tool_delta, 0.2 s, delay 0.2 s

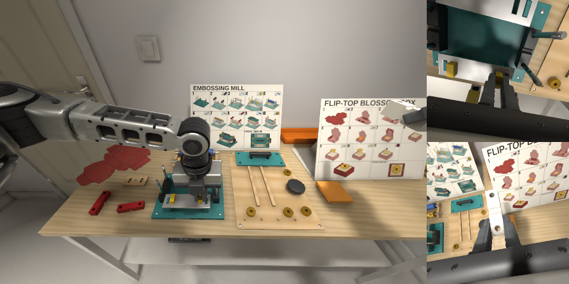R 394 126 242, 0 78 63, 100 0 0, 20. L -36 367 227, 0 100 1, 100 0 -1, 11. Base. Head 0 37. Camera 442, 0 61 80, 100 0 0

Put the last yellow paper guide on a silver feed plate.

R500500500500500500480 L500500507500500500489 B500500500 E499500
